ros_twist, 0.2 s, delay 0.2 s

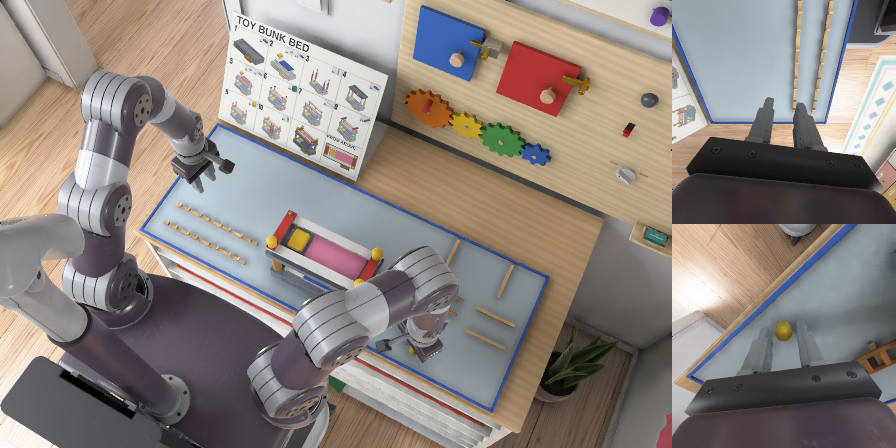R 314 -344 734, 0 0 -100, 50 86 0, 36. L 399 248 869, 0 0 -100, -98 18 0, 30. Base. Camera -105 -379 2188, 38 21 -90, 47 -88 -1

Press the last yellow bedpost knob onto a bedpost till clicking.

right_twist: {linear: {x: -0.001, y: 0.002, z: -0.004}, angular: {x: 0.00, y: 0.00, z: 0.00}}
right_gripper: {position: 0.036}
left_twist: {linear: {x: 0.000, y: 0.000, z: 0.000}, angular: {x: 0.00, y: 0.00, z: 0.00}}
left_gripper: {position: 0.030}
cmd_vel: {linear: {x: 0.000, y: 0.000}, angular: {z: 0.00}}
